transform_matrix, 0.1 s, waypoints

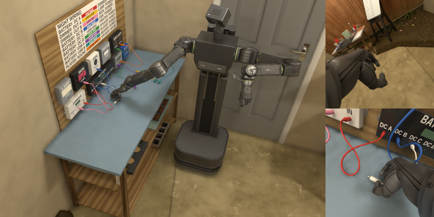R 378 -633 772, 37 -3 -93, -12 -99 -2, 10, tips 15 24 90, 15 56 92, 5 37 62, -8 34 56, -18 33 50. L 472 240 1062, 5 -13 -99, -94 -35 0, 12, tips 14 -22 91, 14 -57 91, 5 -36 62, -8 -34 56, -18 -33 50. Base. Camera 1884 216 2120, -73 -23 -64, -32 95 3
right matrix: 0.920 -0.118 0.373 0.378 -0.115 -0.993 -0.030 -0.633 0.374 -0.015 -0.927 0.772; gripper: 0.010; thumb: 0.015 0.024 0.090; index: 0.015 0.056 0.092; middle: 0.005 0.037 0.062; ring: -0.008 0.034 0.056; little: -0.018 0.033 0.050
left matrix: 0.342 -0.939 0.047 0.472 -0.930 -0.345 -0.130 0.240 0.138 0.001 -0.990 1.062; gripper: 0.012; thumb: 0.014 -0.022 0.091; index: 0.014 -0.057 0.091; middle: 0.005 -0.036 0.062; ring: -0.008 -0.034 0.056; little: -0.018 -0.033 0.050
base: 0.000 0.000 0.000

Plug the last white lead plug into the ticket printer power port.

right matrix: 0.922 -0.111 0.372 0.378 -0.109 -0.994 -0.028 -0.633 0.372 -0.015 -0.928 0.771; thumb: 0.014 0.024 0.091; middle: 0.006 0.036 0.062; ring: -0.008 0.033 0.056
left matrix: 0.342 -0.939 0.046 0.472 -0.930 -0.345 -0.129 0.240 0.137 0.001 -0.991 1.062; little: -0.017 -0.032 0.050
